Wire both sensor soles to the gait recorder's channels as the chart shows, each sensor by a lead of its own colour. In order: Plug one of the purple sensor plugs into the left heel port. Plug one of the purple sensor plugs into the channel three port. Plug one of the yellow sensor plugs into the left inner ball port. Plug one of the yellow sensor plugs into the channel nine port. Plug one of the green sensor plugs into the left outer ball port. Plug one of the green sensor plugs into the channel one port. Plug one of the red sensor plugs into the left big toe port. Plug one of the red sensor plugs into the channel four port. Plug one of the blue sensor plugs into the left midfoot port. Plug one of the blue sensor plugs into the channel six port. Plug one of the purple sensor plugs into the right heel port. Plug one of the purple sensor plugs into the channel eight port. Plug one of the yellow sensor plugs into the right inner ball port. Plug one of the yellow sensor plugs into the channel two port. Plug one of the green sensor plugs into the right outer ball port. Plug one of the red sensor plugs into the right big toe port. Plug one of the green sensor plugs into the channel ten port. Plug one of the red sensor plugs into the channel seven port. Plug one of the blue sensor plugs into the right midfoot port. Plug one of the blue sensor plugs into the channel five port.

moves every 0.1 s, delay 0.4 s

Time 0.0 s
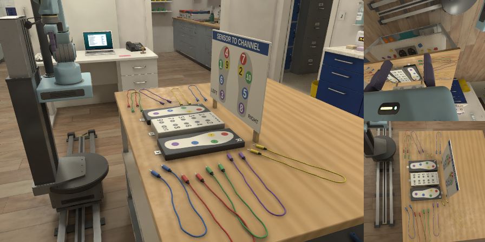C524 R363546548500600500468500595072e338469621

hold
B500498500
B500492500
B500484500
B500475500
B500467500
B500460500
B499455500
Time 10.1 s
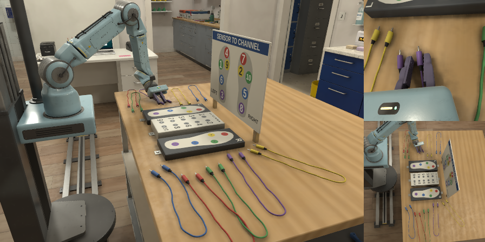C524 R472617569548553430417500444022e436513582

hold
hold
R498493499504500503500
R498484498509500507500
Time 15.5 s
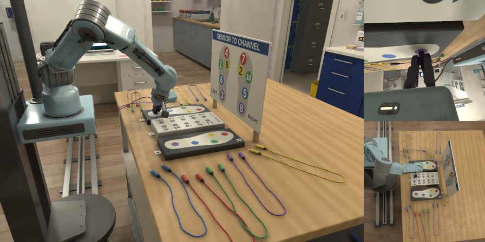C524 R469610526471585544417500445011e433514467

R500495499
R499486497
R498475496
R498465497
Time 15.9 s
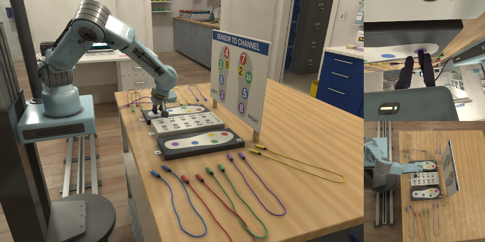C524 R469610526470585544417500445023e433514467

R500459500499500499500
R501454501498499498500
R501458508494497496500
R501468518489494493500
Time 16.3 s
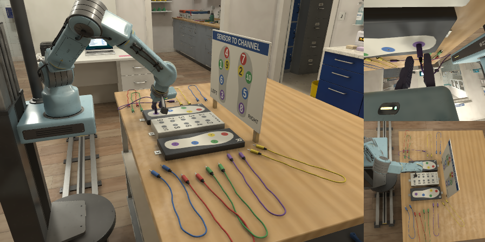C524 R468604525471585544417500445023e430510467

R502480528487493491500
R503489533486493490500
R503496526489494492500
R502499513
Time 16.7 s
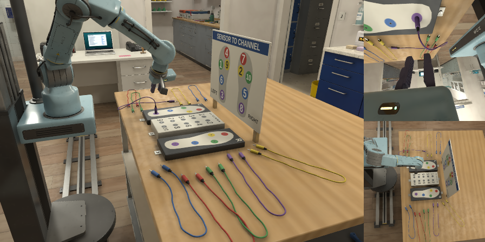C524 R469586525473588540418501443023e421498473

R500500502
hold
hold
hold
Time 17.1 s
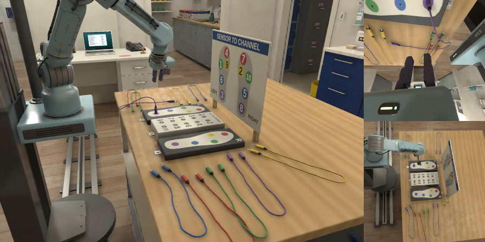C524 R470580538483596520424500435023e421487490

R502500509497494496500
R504501519493489493500
R505501526492486491500
R506501525492486491500
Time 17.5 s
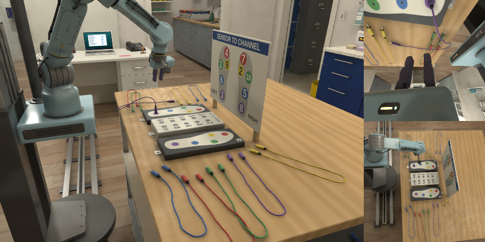C524 R470580539483597519424500435023e421487491

R506501524492487491500
R506503525493487490500
R506507524494486489500e508500522
R506511523494486489500
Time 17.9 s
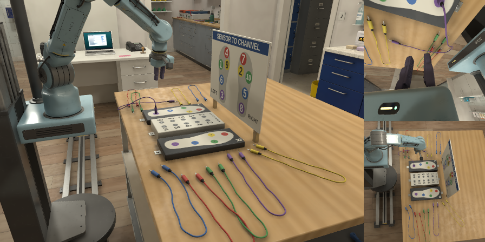C524 R471580545489599510433500425023e423485498

R506514521495486490500
R505516519495486489500
R504519517496487488500
R504521515497487489500
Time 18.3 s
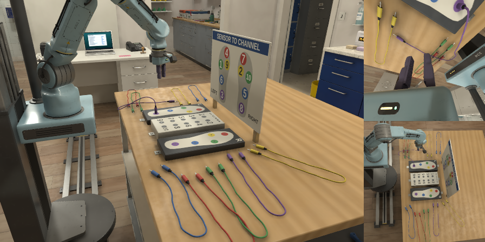C524 R474582556503600498450500413023e426484509

R504523512497486489500
R504524510498486488500
R503523510499487488500
R503523510499487489500
